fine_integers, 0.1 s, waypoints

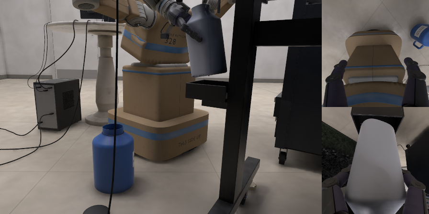R 580 -409 596, 80 13 -59, -16 99 0, 87, tips 0 -54 146, 0 50 146. L 295 -20 567, -22 0 -97, 0 -100 0, 126, tips 0 75 146, 0 -74 147. Camera 968 -1010 547, -67 71 -22, 73 69 2
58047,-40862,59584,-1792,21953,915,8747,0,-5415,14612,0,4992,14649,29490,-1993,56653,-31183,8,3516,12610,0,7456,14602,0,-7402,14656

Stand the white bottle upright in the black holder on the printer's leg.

58984,-40267,59652,-1770,21842,948,7290,0,-2088,14238,0,287,13554,29493,-1985,56700,-31186,-2,3523,12610,0,7456,14602,0,-7402,14656
